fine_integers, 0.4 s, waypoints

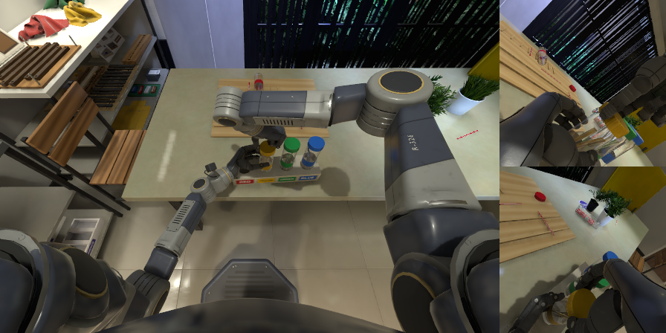R 498 -56 181, 1 -1 -100, 41 -91 1, 41, tips 15 16 124, 24 68 125, 7 75 126, -10 43 56, -22 42 51. L 493 -53 122, 4 -100 0, -100 -4 -4, 41, tips 15 -17 124, 21 -73 125, 5 -73 126, -12 -74 122, -26 -70 109. Base. Head 0 57. Camera 103 0 669, 54 0 -84, 0 -100 0
49765,-5630,18108,30617,6545,191,4056,1532,1594,12413,2376,6831,12475,694,7470,12607,-1001,4305,5583,-2188,4168,5070,49328,-5298,12174,12229,-12204,12692,4123,1451,-1687,12403,2130,-7272,12550,452,-7347,12557,-1248,-7392,12150,-2636,-6968,10875,0,0,0,-5,9993

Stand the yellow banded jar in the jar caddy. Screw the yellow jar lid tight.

49488,-5494,18314,30772,6320,0,4434,1545,1306,12421,2364,7122,12484,707,7691,12619,-1013,4330,5572,-2132,4129,5099,49691,-4966,11875,12480,-12096,12793,4550,1461,-1384,12404,2157,-7530,12551,452,-7609,12549,-1248,-7648,12158,-2600,-7236,10878,20,-10,-1,-6,9969
